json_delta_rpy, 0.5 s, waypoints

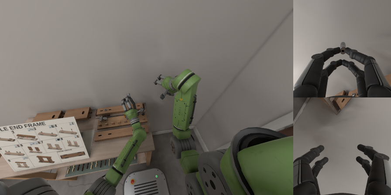R 541 -198 1174, 71 5 -70, 47 71 53, 85, tips 18 -54 147, 18 47 147, -18 47 147, -18 -48 147. L 571 47 1066, 92 23 32, 39 -43 -81, 7, tips 18 13 146, 18 -10 146, -18 -4 145, -18 5 145. Base. Camera 110 -14 1586, 65 -11 -75, -17 -98 0

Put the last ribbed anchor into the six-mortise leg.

{"right": {"position": {"x": -1.0, "y": -40.4, "z": 0.0}, "rotation": {"roll": -0.1, "pitch": 0.9, "yaw": -8.4}, "grip": 0.38, "thumb": {"thumb_x": 0.0, "thumb_y": 16.5, "thumb_z": 0.0}, "index": {"index_x": 0.0, "index_y": -22.5, "index_z": 0.0}, "middle": {"middle_x": 0.0, "middle_y": -22.4, "middle_z": 0.0}, "ring": {"ring_x": 0.0, "ring_y": 22.4, "ring_z": 0.0}}, "left": {"position": {"x": 41.1, "y": 2.9, "z": -40.0}, "rotation": {"roll": -48.3, "pitch": 16.2, "yaw": 7.3}, "grip": 0.00, "thumb": {"thumb_x": 0.0, "thumb_y": -27.5, "thumb_z": -15.7}, "index": {"index_x": 0.0, "index_y": 38.8, "index_z": -26.9}, "middle": {"middle_x": 0.0, "middle_y": 36.0, "middle_z": -27.0}, "ring": {"ring_x": 0.0, "ring_y": -35.0, "ring_z": -25.1}}, "base": {"forward": -0.3, "left": -0.5, "turn_left": 0.0}}
